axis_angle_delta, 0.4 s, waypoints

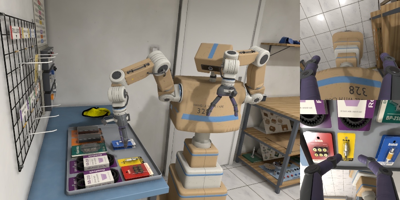R 325 -529 105, -4 15 -99, -98 -22 0, 33, tips 0 -25 146, 0 25 146. L 281 -42 238, 0 0 -100, 0 -100 0, 126, tips 0 75 146, 0 -74 147. Base. Camera 1189 -555 566, -95 15 -28, 13 99 7

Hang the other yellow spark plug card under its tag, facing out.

right position: 0.6 2.7 -3.7; rotation: 0.98 0.18 -0.09 4.6; gripper: 3.3; thumb: 0.0 0.0 0.0; index: 0.0 0.0 0.0
left position: 0.0 0.0 0.0; rotation: -0.66 -0.74 -0.12 0.1
base: 0.0 0.0 0.0
